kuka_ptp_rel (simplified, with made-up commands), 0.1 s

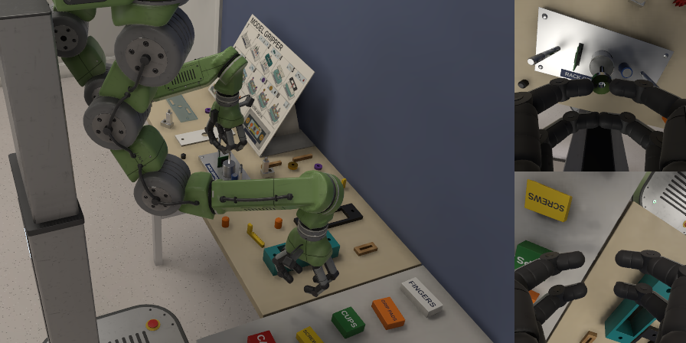R joints 33 -26 43 87 133 130 -21, 342 -368 85, 0 0 -100, -51 86 0, 28, tips 18 -21 131, 18 22 131, -18 22 131, -18 -22 131. L joints -15 -31 44 93 129 136 -111, 364 121 107, 0 0 -100, 26 -97 0, 14, tips 19 16 132, 18 -14 131, -18 -7 128, -18 6 128. Torso joints 816. Base. Camera -191 -1096 1050, 38 70 -60, 90 -43 8

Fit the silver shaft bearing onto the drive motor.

L: PTP_REL {A1 0.91, A2 0.56, A3 -0.01, A4 -1.02, A5 0.85, A6 0.59, A7 -0.96}
L: GRIP(0.0)
